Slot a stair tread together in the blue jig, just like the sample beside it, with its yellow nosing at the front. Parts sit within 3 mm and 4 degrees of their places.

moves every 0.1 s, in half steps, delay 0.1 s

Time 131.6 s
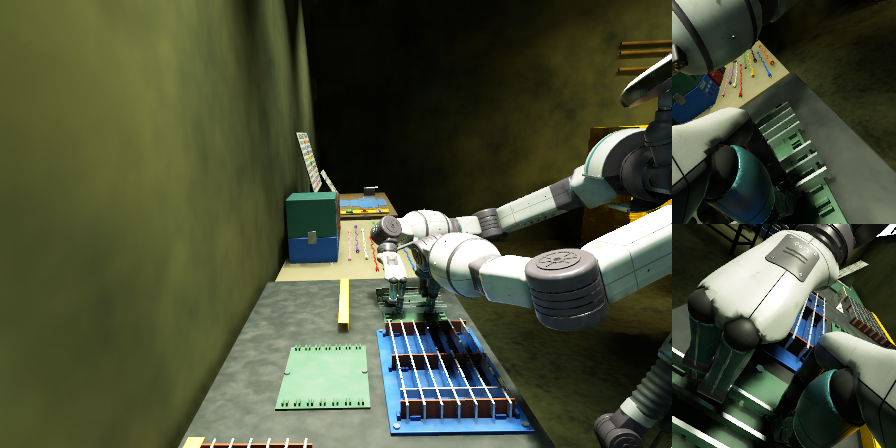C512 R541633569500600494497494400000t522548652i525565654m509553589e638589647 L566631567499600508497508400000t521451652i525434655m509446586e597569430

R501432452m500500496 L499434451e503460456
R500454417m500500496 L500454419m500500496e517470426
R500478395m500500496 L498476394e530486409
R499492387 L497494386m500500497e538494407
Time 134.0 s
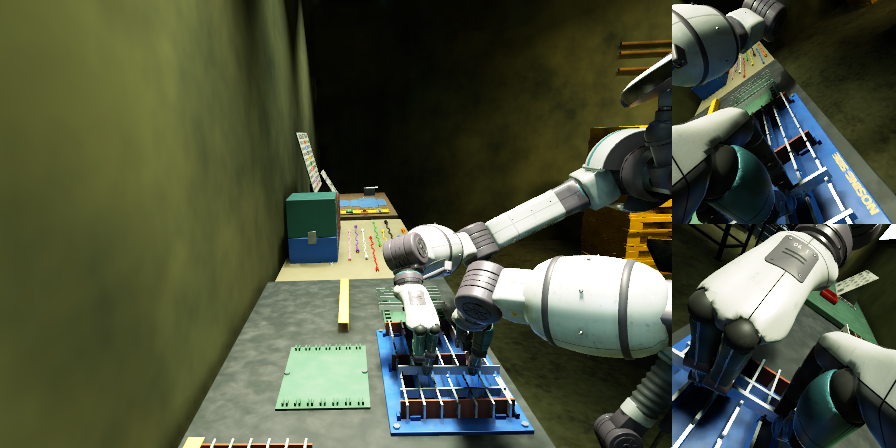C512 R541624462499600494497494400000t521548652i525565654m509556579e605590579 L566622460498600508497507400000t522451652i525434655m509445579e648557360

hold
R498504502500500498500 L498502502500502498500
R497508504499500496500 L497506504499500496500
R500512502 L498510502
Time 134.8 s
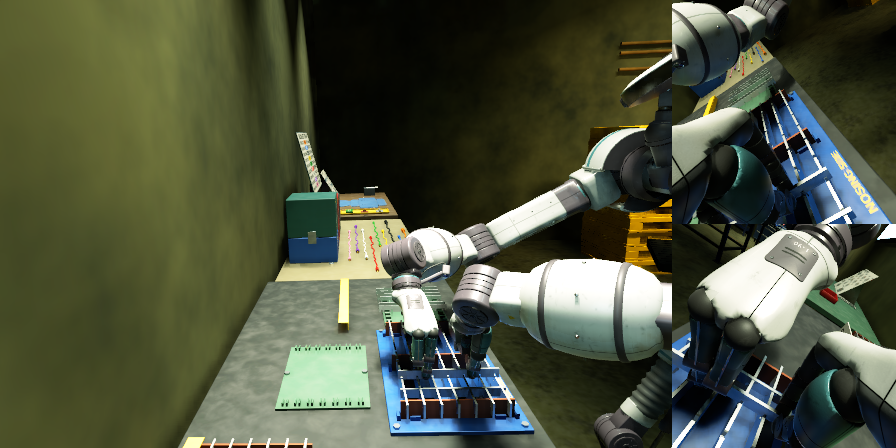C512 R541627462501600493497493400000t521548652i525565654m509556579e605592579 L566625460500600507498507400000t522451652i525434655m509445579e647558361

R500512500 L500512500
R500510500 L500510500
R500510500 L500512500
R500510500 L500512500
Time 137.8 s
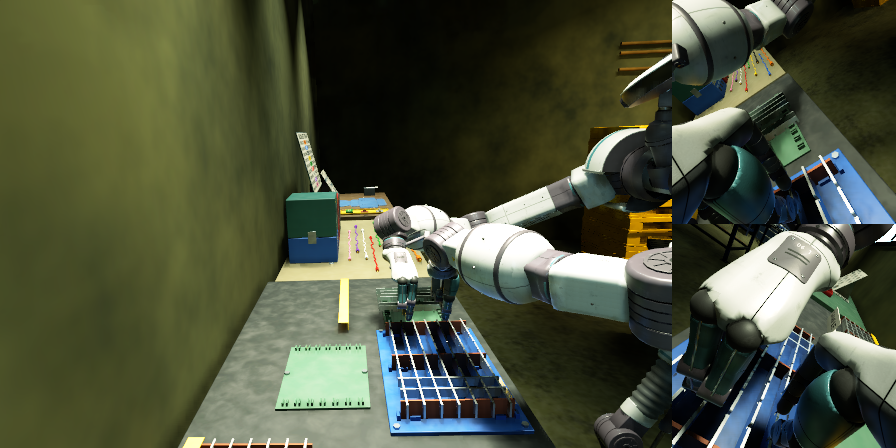C512 R541618527500600493497493400000t521543653i524573655m509554593e622589629 L566617526500600507497507400000t521457653i524426655m509446593e610561397

R502502607 L502500606e454506580
R500500605 L502500607e457504585
R500498605 L502500607502500502500e461502587
R502504606 L502504606e464504590
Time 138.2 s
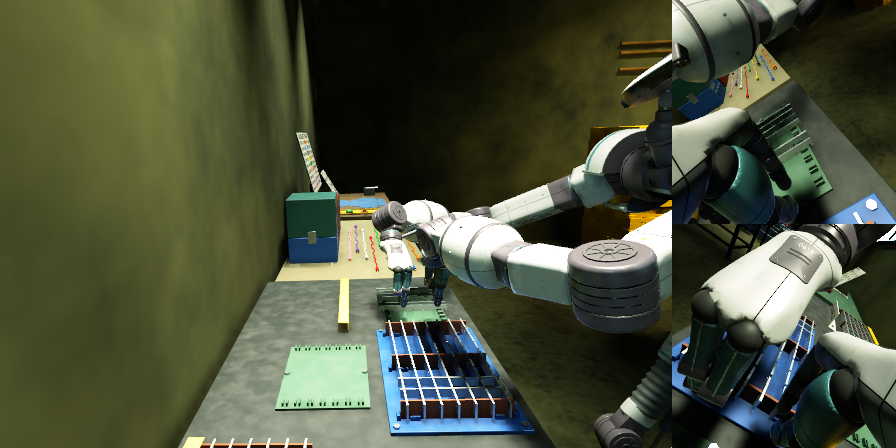C512 R541618550499600493497493400000t521543653i524573655m509554593e631586641 L566617549500600507497507400000t521457653i524426655m509446593e600562416

R500510605500500500500 L501508603e468508590
R499518599 L500518597e475512587
R500544571 L500546571
R498564538 L500564540502500502500
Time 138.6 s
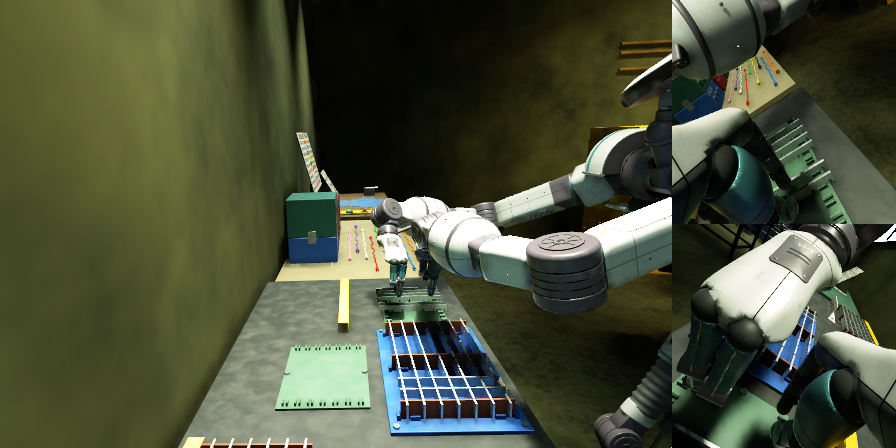C512 R542622572499600493497493400000t521543653i524573655m509554593e638585649 L566620571500600507497507400000t521457653i524426655m509446593e595565434

R498562512 L500562512
R500544500 L498546500502500502500
R500530498 L501532496
R502528500 L504528499
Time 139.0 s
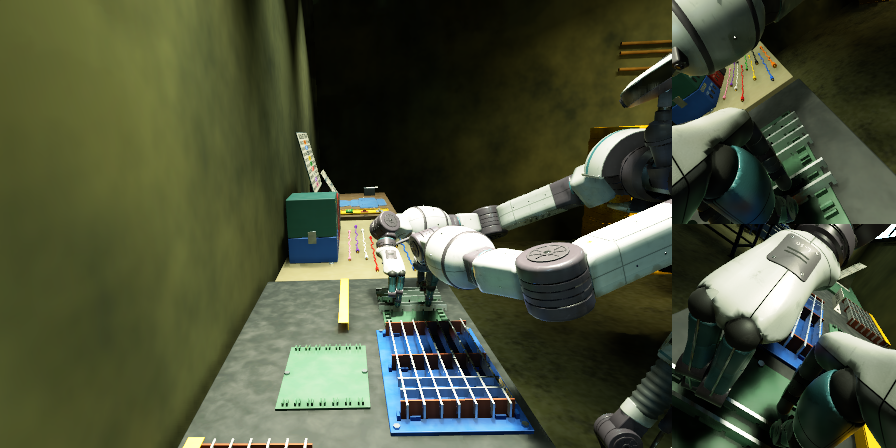C512 R541633575500600493497493400000t521543653i524573655m509554593e640589648 L566632574499600508497508400000t521457653i524426655m509446593e596571436

R500516502 L500516500
R500506500
hold
hold
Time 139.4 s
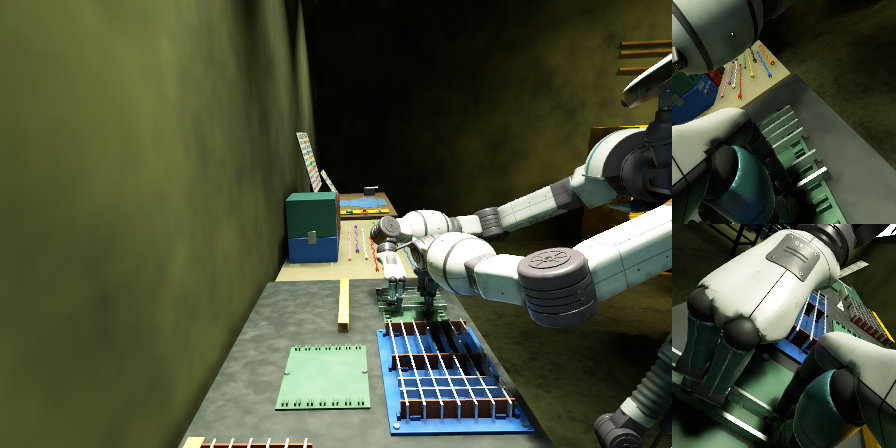C512 R542636575500600493497493400000t521543653i524573655m509554593e640590648 L566635574499600508496508400000t521457653i524426655m509446593e597572437

hold
hold
R499498504t500499500i500498500 L502502502t500497500i500504500e497492504
R499498508i500496500 L501502504t500496500i500505500e495492505
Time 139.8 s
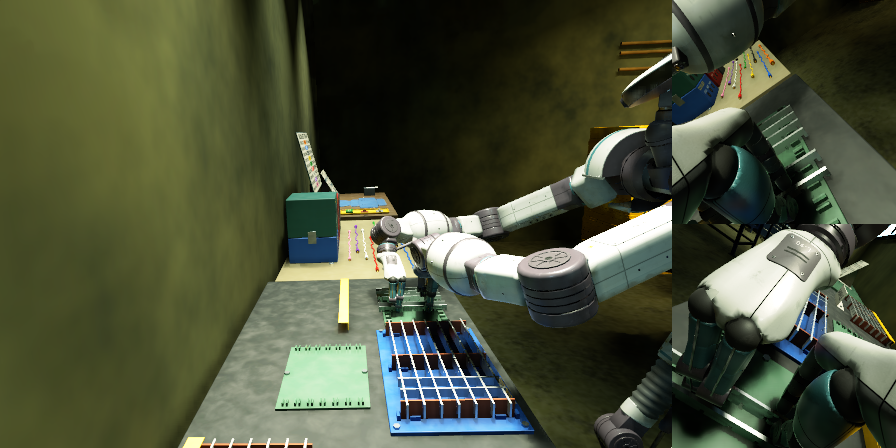C512 R542636575500600493497493400000t521543653i524573655m509554593e640590648 L566635574499600508497508400000t521457653i524427655m509446593e596572437

Lt500496500i500505500e497496504
Ri500496500 L502500500498500500500t500496500i501506500
Ri500496501 Lt500496500i500503500
Ri500496501 Lt500495498i501508497
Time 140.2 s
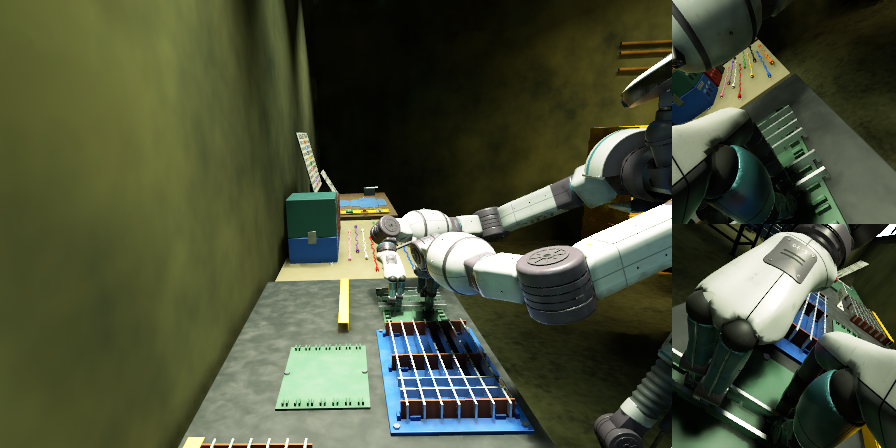C512 R542636576500600494497493400000t521544652i524569655m509554593e640590648 L567635574499600507496507400000t521453653i524431656m509446593e596571437

Rt501502500i501496499 Lt502481492i504521490m500500497
R500500502t502516495i503482492m500500497 L498500500t505468485i507532483m500501496
R500490502t504529489i506471485m500499496 L498490500t505464483i507535480
R500476500t504535484i507465480 L498474498i508537480m500500496
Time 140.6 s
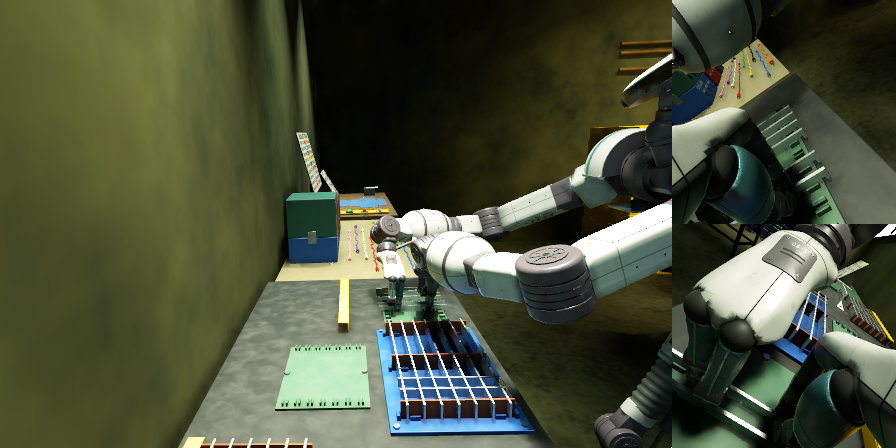C512 R542636576500600493497493400000t522546652i525565655m509554592e640590648 L567635574499600507497507400000t522450652i525433655m509446590e596571437

R501448496i507466481m500500496 L499450496m500500496
R502432486i507465481m500500496 L500432488m500500496
R503434456m500500496e477476494 L501434456m500500496
R502452421m500500496 L500452421
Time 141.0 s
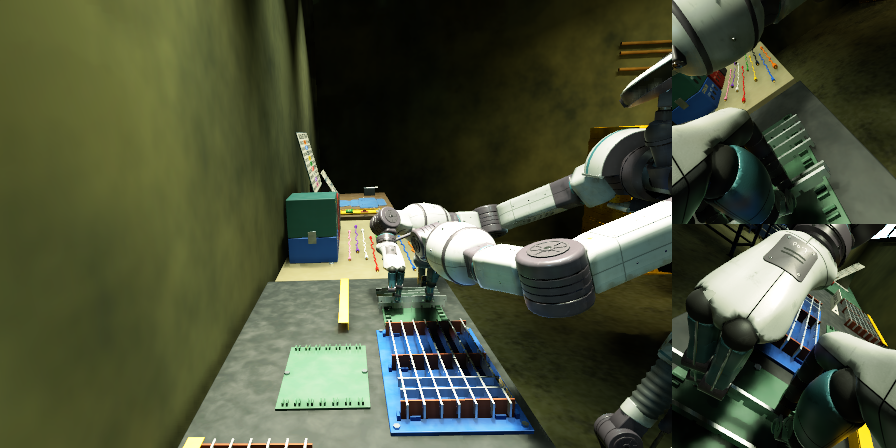C512 R541624574499600493497493400000t522548652i525565655m509554586e638586648 L567623572499600507497507400000t522450652i525433655m509446585e595565432

R501474399 L497474398m500500496e524482410
R500492391m500500496 L496492390e530488405
R500500389 L499500389m500499497e538496407
R502500391m500501497 L498502391e542498409
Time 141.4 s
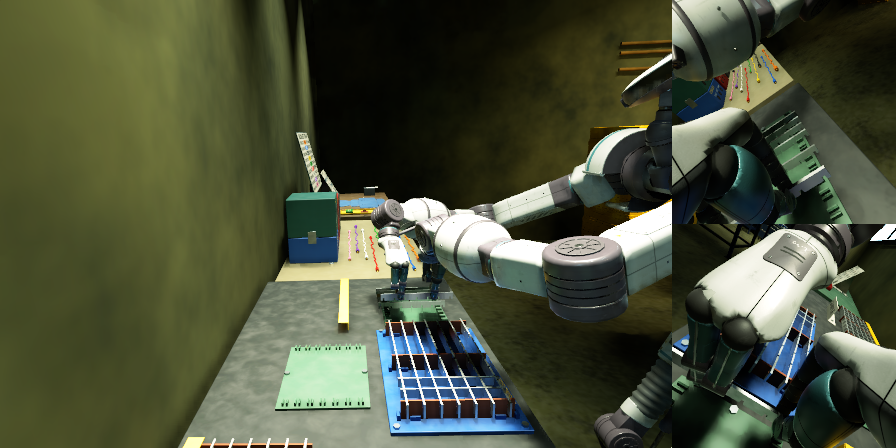C512 R541620552500600494497494400000t521548652i525565655m509554582e630587639 L567618551498600508497508400000t522450652i525433655m509446581e602563412

R500498391 L498500391e546494412
R502502389 L500502389m500499499e549496416
R500500389m500501498 L499500389e553494419
R500500389 L497502388e554492423
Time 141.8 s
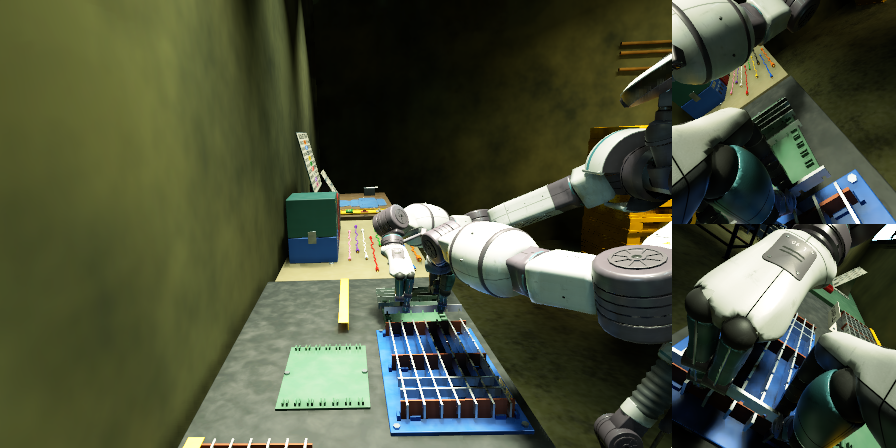C512 R541620529500600494497494400000t521548652i525565655m509555580e621589627 L567618527498600508497508400000t522450652i525433655m509445579e613562394

R500500389 L496502390e556492425
R502502389 L498500391e557492430
R502502389 L499502389e561490432
R500500389 L499502389e560488436
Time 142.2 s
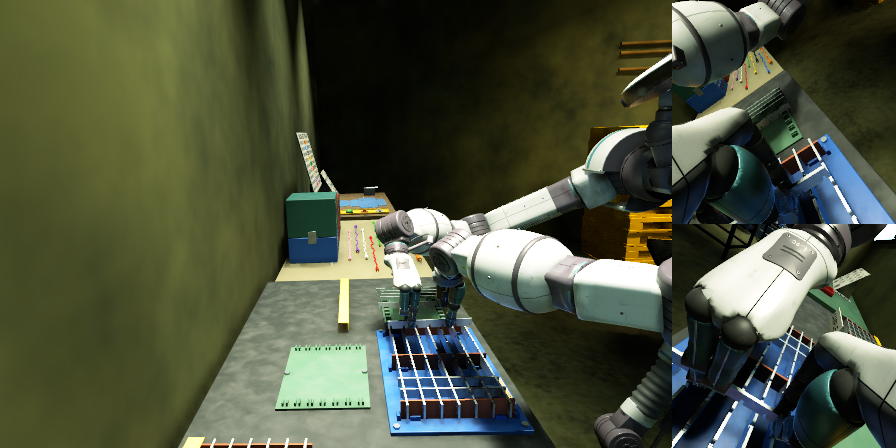C512 R541620505500600494497494400000t521548652i525565655m509556578e613591611 L567619504498600508497507400000t522450652i525433655m509444579e626560378

R500500389 L499500389500500500500e561488442
R502502391 L498502391e561490446
R501500399 L497502398e553488455
R501510411 L499510413e546492464
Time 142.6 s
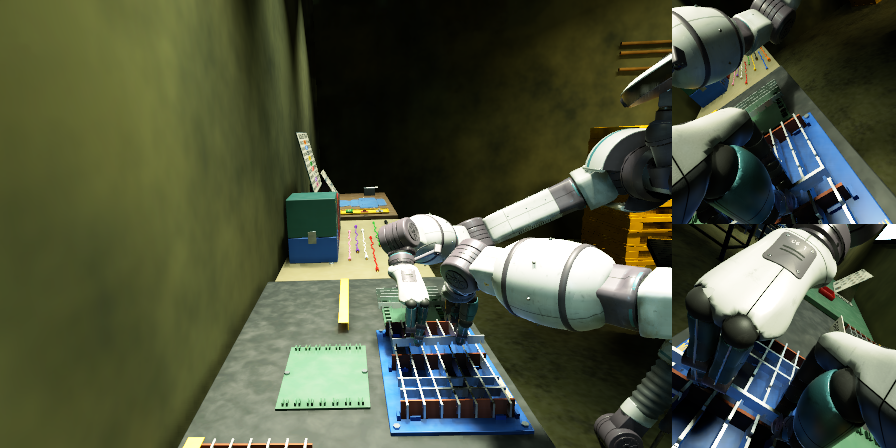C512 R541620482500600494497494400000t521548652i525565655m509556578e607590594 L566619480498600508497508400000t522450652i525433655m509444579e639557366

R500516443 L498516445
R502520476 L498522475
R503518496 L499518496
hold
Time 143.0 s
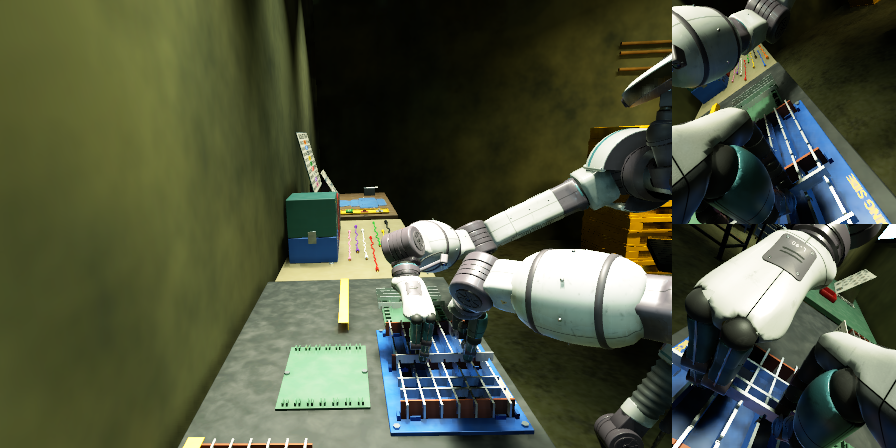C512 R541623472499600494497494400000t521548652i525565655m509556578e606591588 L566622470499600508497508400000t522450652i525433655m509444579e643558364

hold
hold
L498500498500502500500
R500504500500502500500 L498502498
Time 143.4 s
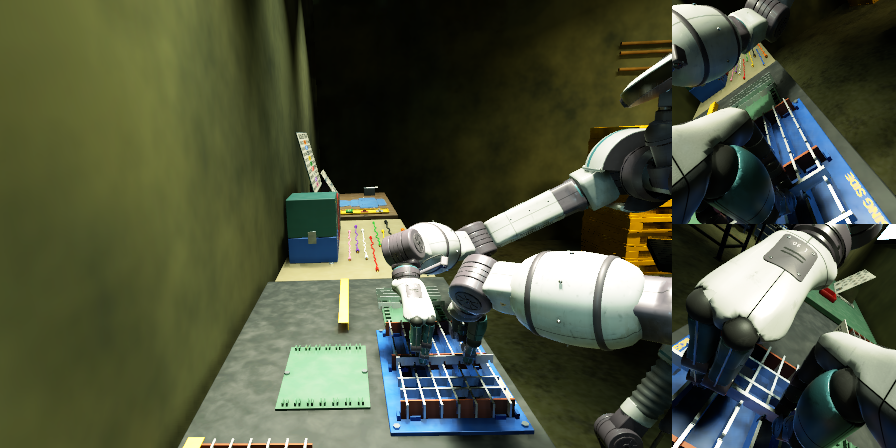C512 R541624472499600494497494400000t521548652i525565655m509556578e606591588 L567622470499600508497508400000t522450652i525433655m509444579e643558364

R500508502 L498506498500504500500
R500510502 L498510498
R500510500 L498510500
R502512498 L498512500
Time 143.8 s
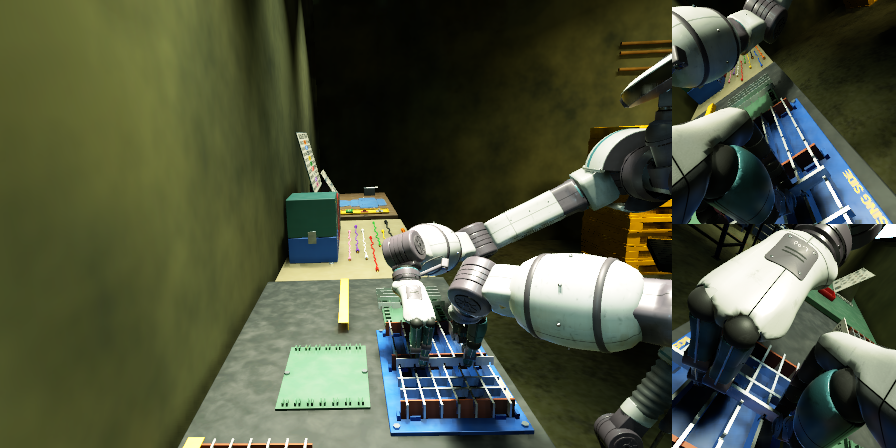C512 R541625472499600493496493400000t521548652i525565655m509556578e607592588 L566624470499600508495508400000t522450652i525433655m509444579e643559364

R502512498 L500512500
R502512500500500498500 L500512500
R502512500 L498512500
R502514500 L498512500
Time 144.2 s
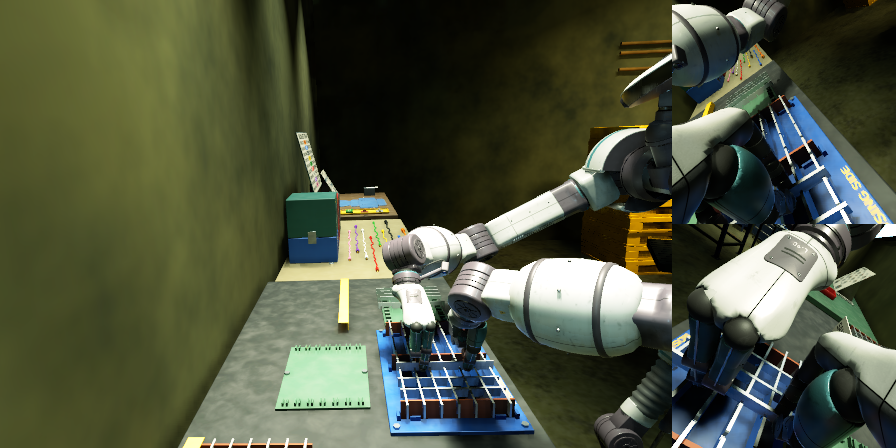C512 R541628472500600494495494400000t521548652i525566655m509556578e608593588 L566626470499600508495508400000t522450652i525433655m509444579e643560364

R502514500 L500512500
R502514500 L500516500
R502516500 L498514500
R502512500 L498508498
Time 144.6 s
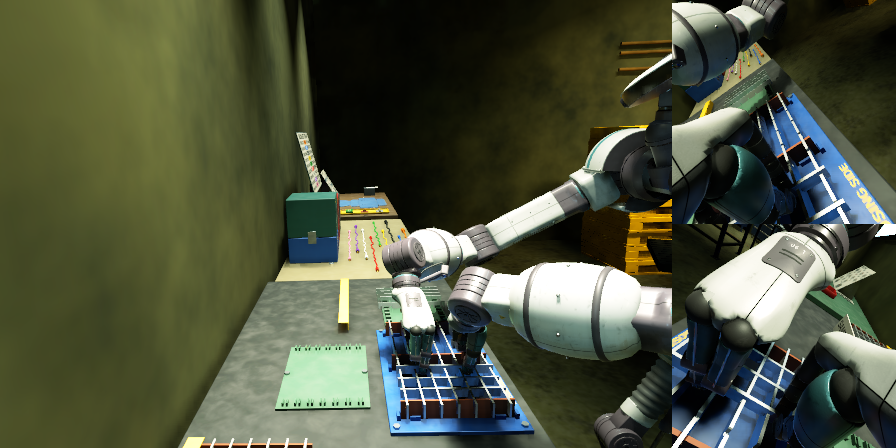C512 R541630472500600493495493400000t521548652i525566655m509556578e608595588 L566629470499600508495508400000t522450652i525433655m509444579e643561365

R502504500
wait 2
R502502500t504523491i505474488 L500500500t503476490i505527487
R502500500t501507498i501492497 L500498500t501493498i502508497
R502498500t500499500i500501500 L498496500t500501500i500499500
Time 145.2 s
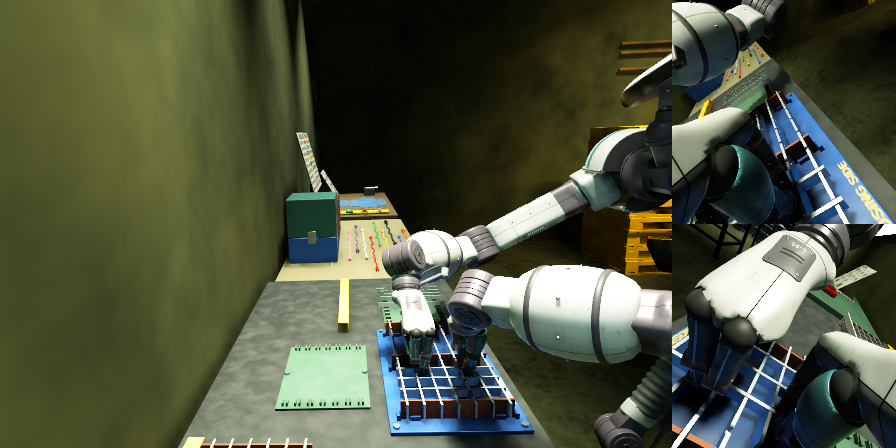C512 R541631472500600494495494400000t521548652i525566655m509556578e608595588 L566629470499600508495508400000t522450652i525432655m509444579e643561365

L500494500
R500496500t500499500 L500494500i499500500
R500492500i500500499 L500494500t500501500
R500484500t500497499i500502499 L500484500t500503499i500498499
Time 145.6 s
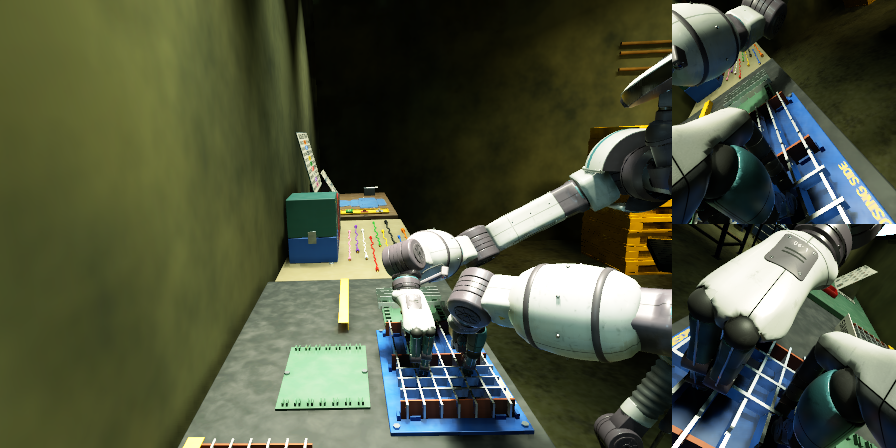C512 R541630472500600494496494400000t521546652i525568655m509556578e608594588 L566628470499600508495508400000t522452652i524430656m509444579e643561364

R499472504i500503499 L499470504t500504500i500497499
R501452520 L501450518t500503500e487478504
R502440541t500499501i499504501m500499506 L502440541m500502504e476476511
R499458573m500499505 L501458573t500501501m500503506e460490526
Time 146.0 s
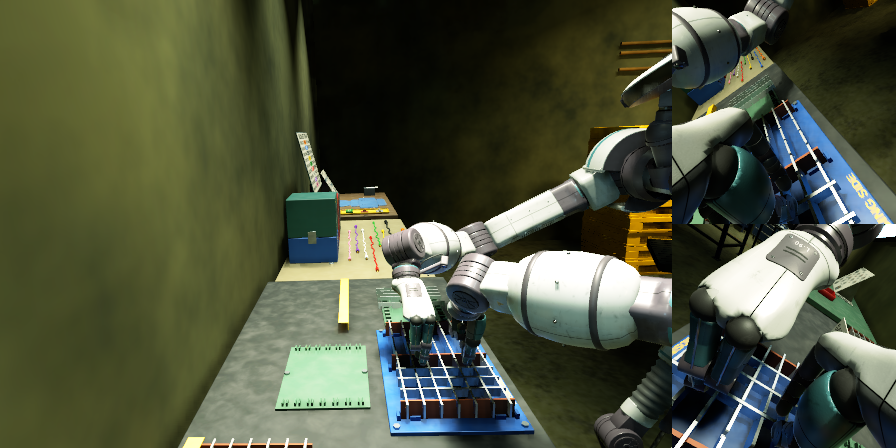C512 R541620476499600494496494400000t521543651i525571654m509555579e607591592 L566618474498600508495508400000t522456652i524427655m509445580e640557365

R500488597t501500502m500499509 L502488597m500501509e445508544
R498502607m500500505 L498500607t500501501m500500506e440512552
R498500607500498500500 L498500607e439510556
R500502605m500500503 L500500605500498500500m500500503e441510558
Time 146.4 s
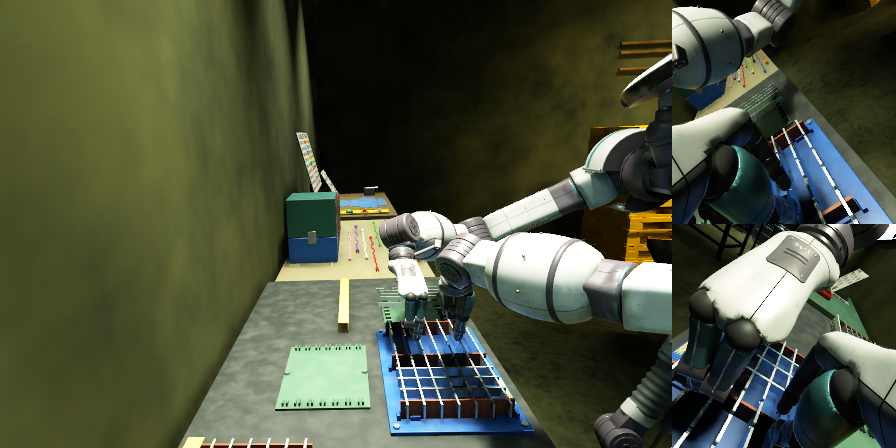C512 R541618498499600493496493400000t521543653i524573655m509554587e612591608 L566617496499600507495507400000t522457653i524427655m509446588e628559376

R502500606m500500503 L502500606e442510562
R502500606 L502500606m500500503e444508566
R500500607m500500504 L500502605m500500503e445508569
R498502607 L500500605m500499503e447508573
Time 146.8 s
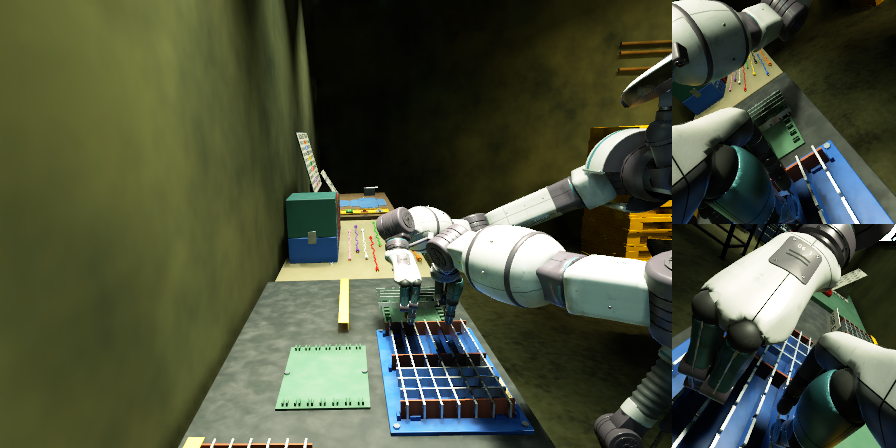C512 R542618521499600493496493400000t521543653i524573655m509554591e620590624 L566617519500600507496507400000t522457653i524427655m509447591e615560390

R498504605 L500500605e450508575
R500500605 L500500605e452504580
R500500605 L502502606e455504582
R500502605 L502502606e459506585
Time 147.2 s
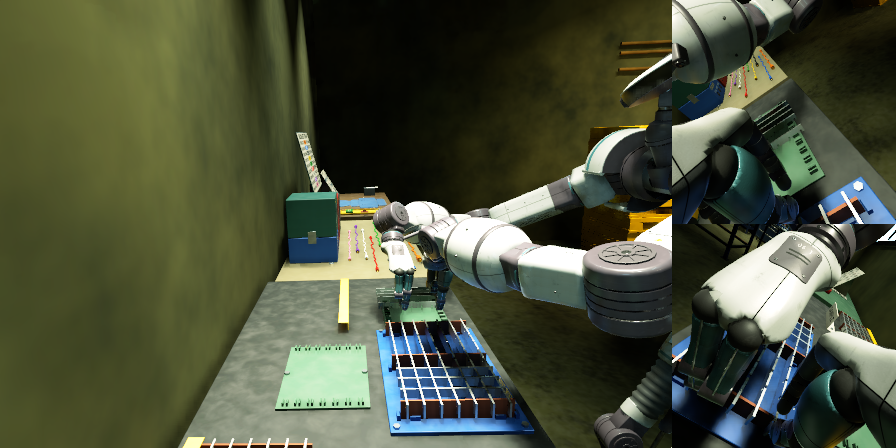C512 R541618544499600493496493400000t521543653i524573655m509554593e628588637 L566617542500600507496507400001t522457653i524427655m509446593e604561408

R500502605 L500500607e461504587
R500502605 L500500605e464502590
R500502605 L500502605e470502591
R501506603502498500500 L501506603e474504591
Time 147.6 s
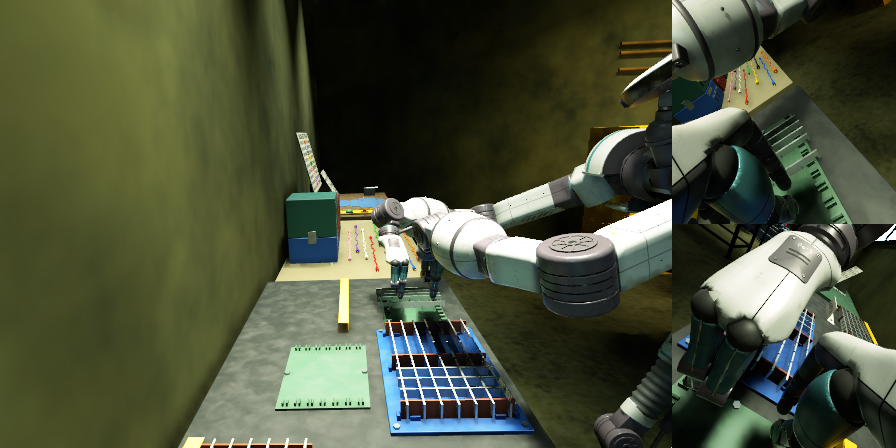C512 R542618567499600493496493400000t521543653i524573655m509554593e636585647 L566617565500600507496507400001t522457653i524427655m509446593e596562428

R502520595 L502522597e481512586
R500548569 L502548569502498502500
R498562538500500498500 L500564538
R500562512 L500562512
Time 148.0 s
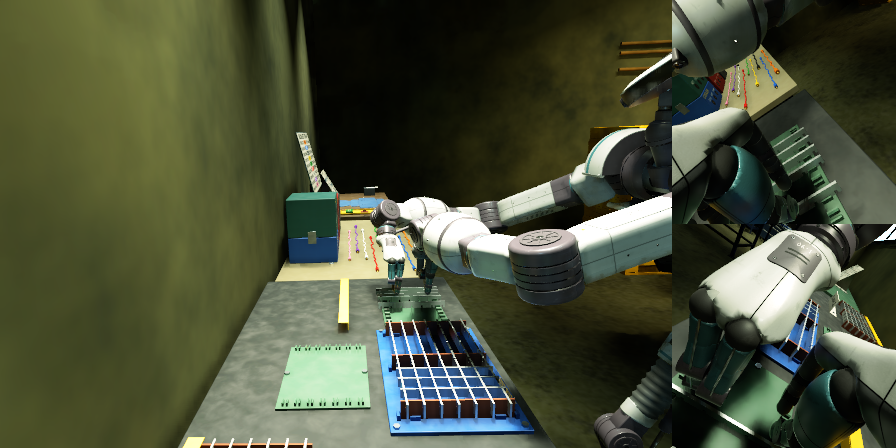C512 R542628583500600493497493400000t521543653i524573655m509554593e642586651 L567626581499600507496507400001t522457653i524427655m509446593e594567443

R498542500e504508499 L498546500
R500530498 L501532496
R500526500 L502528498
R500518500 L500516500
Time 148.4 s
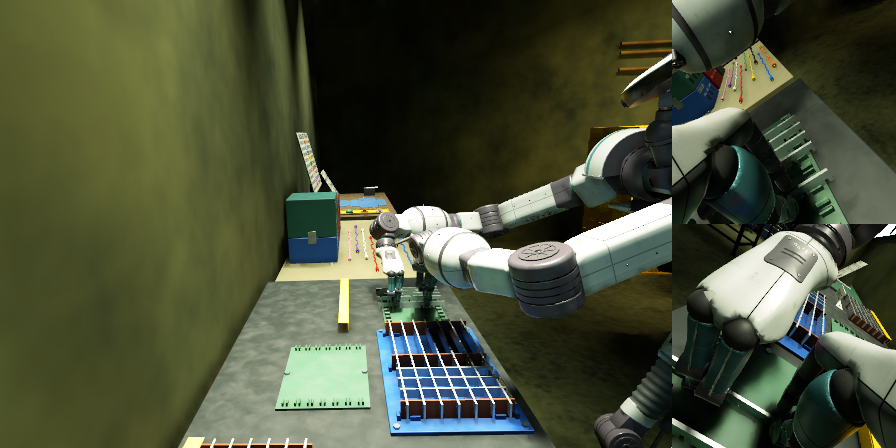C512 R542635583500600494497494400000t521543653i524573655m509554593e642588651 L567634581499600508497508400001t522457653i524427655m509446593e595572443

R500506502
hold
hold
hold
